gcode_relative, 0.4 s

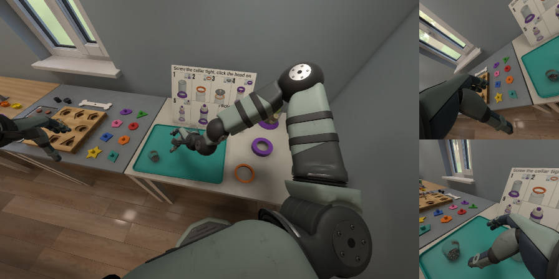R 492 6 130, 21 70 -68, 96 -27 1, 72, tips 12 -3 105, 20 81 106, 6 82 106, -8 34 55. L 463 280 299, 0 -1 -100, -100 0 0, 81, tips 13 10 103, 18 -89 104, 3 -89 105, -11 -90 102. Base. Head -20 54. Camera 123 -24 613, 55 -20 -81, -34 -94 0

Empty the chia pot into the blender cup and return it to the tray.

T1 G91 G1 X1.6 Y53.1 Z-45.1 A7.4 B-0.9 C-2.3 S71.5
T2 G91 G1 X0.0 Y0.4 Z-0.1
